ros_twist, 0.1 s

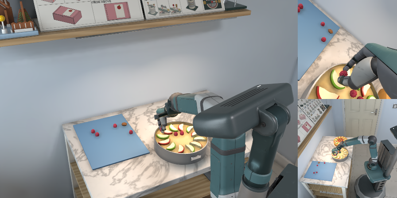R 524 -226 99, 2 0 -100, 88 -47 2, 6, tips 15 30 124, 15 60 126, 7 44 72. Base. Camera -200 635 894, 59 -63 -50, -72 -69 1

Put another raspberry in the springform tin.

twist: {linear: {x: -0.179, y: -0.187, z: 0.005}, angular: {x: -0.02, y: 0.02, z: -0.50}}
gripper: {position: 0.004}
thumb: {thumb_x: 0.000, thumb_y: 0.000, thumb_z: 0.000}
index: {index_x: 0.000, index_y: 0.000, index_z: 0.000}
middle: {middle_x: 0.000, middle_y: 0.000, middle_z: 0.000}
cmd_vel: {linear: {x: 0.000, y: 0.000}, angular: {z: 0.00}}
